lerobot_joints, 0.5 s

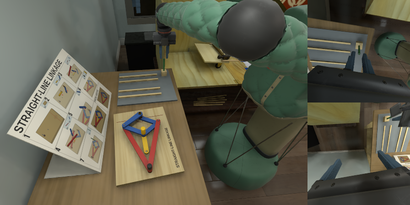R joints -18 126 26 100 124 -88 23, 685 -511 321, 0 0 -100, 0 100 0, 110. L joints 115 -1 -101 96 -66 77 -13, 590 -296 132, -1 2 -100, -97 26 1, 21. Torso joints 475. Camera 845 467 576, -17 -69 -71, -97 26 -1
{"right_j1.pos": -17.7, "right_j2.pos": 125.9, "right_j3.pos": 26.3, "right_j4.pos": 99.6, "right_j5.pos": 123.9, "right_j6.pos": -88.3, "right_j7.pos": 23.0, "right_grip.pos": 100, "left_j1.pos": 114.8, "left_j2.pos": -1.0, "left_j3.pos": -101.2, "left_j4.pos": 96.1, "left_j5.pos": -66.0, "left_j6.pos": 77.5, "left_j7.pos": -13.1, "left_grip.pos": 20, "t1.pos": 475.4}

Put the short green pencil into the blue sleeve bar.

{"right_j1.pos": -17.7, "right_j2.pos": 125.8, "right_j3.pos": 26.2, "right_j4.pos": 99.6, "right_j5.pos": 123.9, "right_j6.pos": -88.3, "right_j7.pos": 23.0, "right_grip.pos": 100, "left_j1.pos": 112.5, "left_j2.pos": -1.2, "left_j3.pos": -103.0, "left_j4.pos": 97.3, "left_j5.pos": -68.6, "left_j6.pos": 74.8, "left_j7.pos": -12.0, "left_grip.pos": 20, "t1.pos": 475.5}
